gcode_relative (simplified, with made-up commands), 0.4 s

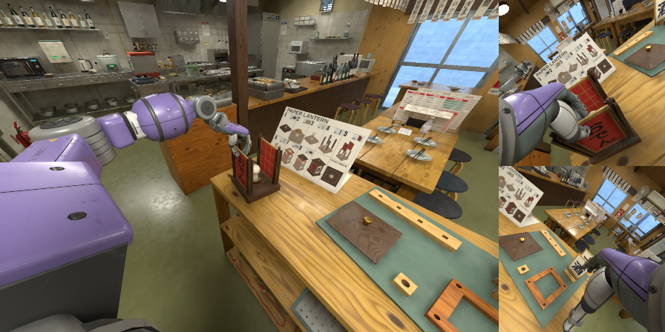R 421 -361 354, 0 0 -100, 100 0 0, 96, tips 15 -12 123, 21 106 124, 4 106 125, -13 107 122. L 528 433 208, 5 -4 -100, -95 31 -7, 17, tips 15 -31 124, 24 -62 126, 6 -63 125, -10 -40 66. Base. Head 40 37. Camera 133 56 555, 61 51 -60, 65 -76 0

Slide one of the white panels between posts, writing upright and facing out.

T2 G91 G1 X17.9 Y-9.2 Z31.3 A0.0 B0.0 C6.5 S14.1
T2 M100 (thumb) 0.0 -1.1 0.0
T2 M100 (index) -0.1 0.8 -0.1
T2 M100 (middle) 0.0 1.9 -0.5
